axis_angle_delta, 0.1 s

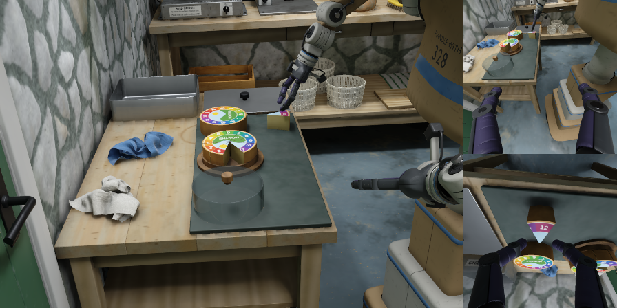R 273 -586 96, 48 -7 -88, 14 99 0, 42, tips 0 -30 146, 0 29 147. L 289 158 248, -7 -85 -51, -99 11 -4, 126, tips 0 75 146, 0 -74 147. Base. Camera 701 813 707, -16 -87 -47, -98 20 -4

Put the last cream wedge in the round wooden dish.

right position: 0.2 0.1 0.0; thumb: 0.0 0.0 0.0; index: 0.0 0.0 0.0
left position: 0.0 0.0 0.0; rotation: -1.00 0.08 -0.04 0.1
base: 0.0 0.0 0.0
